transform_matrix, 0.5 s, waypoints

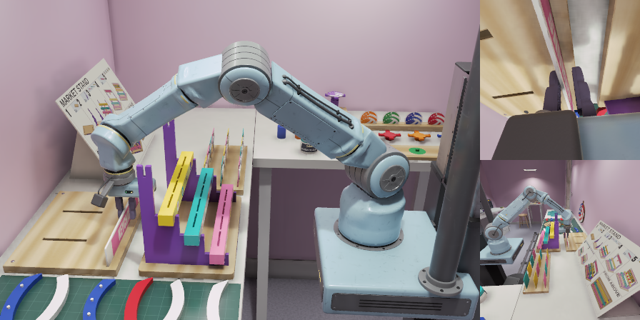R 642 73 876, 0 0 -100, -100 -1 0, 16. Base. Camera 308 1057 1498, 6 -90 -44, -100 -6 0
matrix: 0.010 -1.000 0.005 0.642 -1.000 -0.010 -0.001 0.073 0.001 -0.005 -1.000 0.876; gripper: 0.016
base: 0.000 0.000 0.000

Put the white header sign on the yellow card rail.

gripper: 0.000
